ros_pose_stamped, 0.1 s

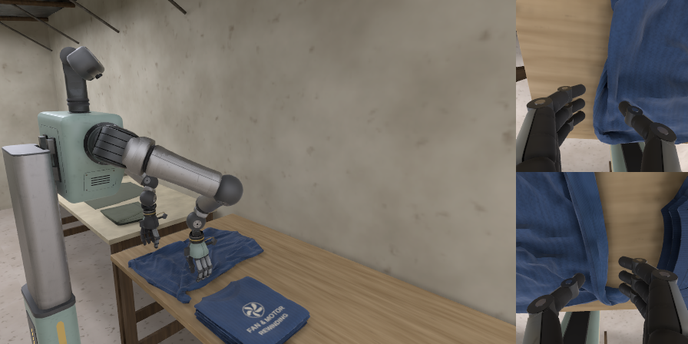R 376 -166 70, 0 1 -100, 1 -100 -1, 50, tips 0 -35 145, 23 33 147, 0 33 146, -23 33 147. L 377 221 69, 1 -2 -100, 1 -100 2, 50, tips 0 35 145, 23 -33 147, 0 -33 147, -23 -33 147. Base. Camera -305 -1176 804, 69 68 -24, 70 -71 1
right_pose: {position: {x: 0.3758, y: -0.1659, z: 0.0702}, orientation: {x: -1.000, y: -0.006, z: 0.002, w: 0.007}}
right_gripper: {position: 0.0500}
right_thumb: {thumb_x: 0.0000, thumb_y: -0.0349, thumb_z: 0.1448}
right_index: {index_x: 0.0230, index_y: 0.0330, index_z: 0.1465}
right_middle: {middle_x: 0.0000, middle_y: 0.0328, middle_z: 0.1464}
right_ring: {ring_x: -0.0230, ring_y: 0.0328, ring_z: 0.1465}
left_pose: {position: {x: 0.3775, y: 0.2205, z: 0.0694}, orientation: {x: 1.000, y: 0.006, z: 0.003, w: 0.010}}
left_gripper: {position: 0.0501}
left_thumb: {thumb_x: 0.0000, thumb_y: 0.0345, thumb_z: 0.1451}
left_index: {index_x: 0.0230, index_y: -0.0326, index_z: 0.1467}
left_middle: {middle_x: 0.0000, middle_y: -0.0332, middle_z: 0.1465}
left_ring: {ring_x: -0.0230, ring_y: -0.0329, ring_z: 0.1466}
base: {forward: 0.0000, left: 0.0000, turn_left: 0.000}

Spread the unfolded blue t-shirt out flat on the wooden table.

right_pose: {position: {x: 0.3764, y: -0.1667, z: 0.0697}, orientation: {x: -1.000, y: -0.006, z: 0.002, w: 0.007}}
right_gripper: {position: 0.0459}
right_thumb: {thumb_x: 0.0000, thumb_y: -0.0319, thumb_z: 0.1449}
right_index: {index_x: 0.0230, index_y: 0.0300, index_z: 0.1465}
right_middle: {middle_x: 0.0000, middle_y: 0.0298, middle_z: 0.1464}
right_ring: {ring_x: -0.0230, ring_y: 0.0299, ring_z: 0.1465}
left_pose: {position: {x: 0.3765, y: 0.2213, z: 0.0679}, orientation: {x: 1.000, y: 0.006, z: 0.003, w: 0.010}}
left_gripper: {position: 0.0453}
left_thumb: {thumb_x: 0.0000, thumb_y: 0.0305, thumb_z: 0.1451}
left_index: {index_x: 0.0230, index_y: -0.0286, index_z: 0.1467}
left_middle: {middle_x: 0.0000, middle_y: -0.0302, middle_z: 0.1465}
left_ring: {ring_x: -0.0230, ring_y: -0.0289, ring_z: 0.1466}
